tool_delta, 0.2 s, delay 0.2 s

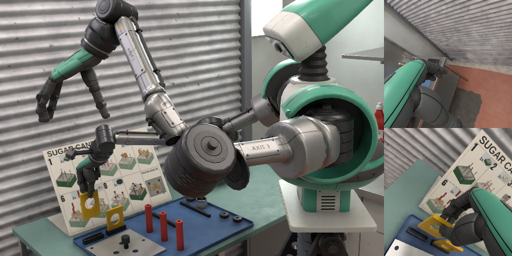R -346 569 1360, -1 100 0, -66 0 75, 3, tips 15 37 124, 23 55 126, 6 55 125, -9 41 58, -21 40 52. L -242 213 920, 0 100 0, 100 0 -8, 96, tips 15 12 123, 21 -106 124, 4 -106 125, -13 -107 122, -28 -104 102. Base. Camera 739, -1 26 96, 100 4 0

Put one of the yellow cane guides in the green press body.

R501500462500500500497t501514495i499493497m500493497r499501499l500502498 L500500500 B500500500
